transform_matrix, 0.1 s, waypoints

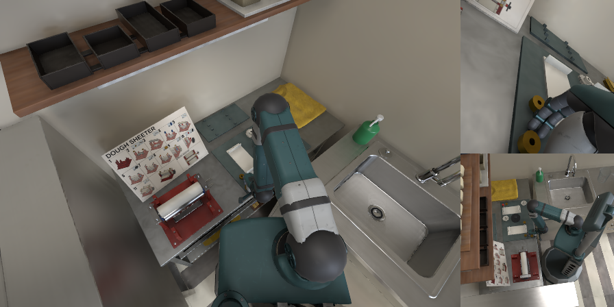R 399 88 26, 0 0 -100, 98 21 0, 37, tips 15 21 124, 24 72 125, 6 73 125. Base. Camera 9 174 971, 53 1 -85, 1 -100 0
matrix: -0.209 0.978 0.004 0.399 0.978 0.209 0.001 0.088 0.000 0.004 -1.000 0.026; gripper: 0.037; thumb: 0.015 0.021 0.124; index: 0.024 0.072 0.125; middle: 0.006 0.073 0.125
base: 0.000 0.000 0.000

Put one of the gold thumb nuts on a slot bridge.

matrix: -0.212 0.977 -0.004 0.399 0.977 0.212 0.004 0.088 0.005 -0.003 -1.000 0.027; gripper: 0.034; thumb: 0.015 0.023 0.124; index: 0.024 0.071 0.125; middle: 0.006 0.071 0.125
